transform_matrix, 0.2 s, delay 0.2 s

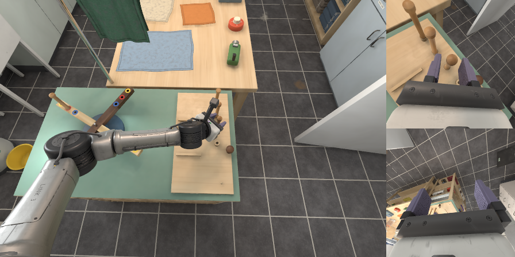R 38 -608 479, 7 -12 -99, -97 20 -10, 94. L 530 -80 110, 57 -57 -59, -70 -71 0, 39. Base. Head 2 66. Camera 219 2 737, 41 1 -91, 3 -100 0
right matrix: -0.212 -0.975 0.073 0.038 -0.972 0.203 -0.116 -0.608 0.098 -0.096 -0.991 0.479; gripper: 0.094
left matrix: 0.422 -0.703 0.572 0.530 -0.419 -0.711 -0.565 -0.080 0.804 -0.001 -0.594 0.110; gripper: 0.039
base: 0.000 0.000 0.000
head: 0.034 1.152

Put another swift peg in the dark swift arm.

right matrix: -0.212 -0.975 0.074 0.038 -0.972 0.202 -0.116 -0.607 0.098 -0.096 -0.991 0.479
left matrix: 0.421 -0.703 0.573 0.540 -0.418 -0.711 -0.565 -0.089 0.805 -0.001 -0.593 0.074
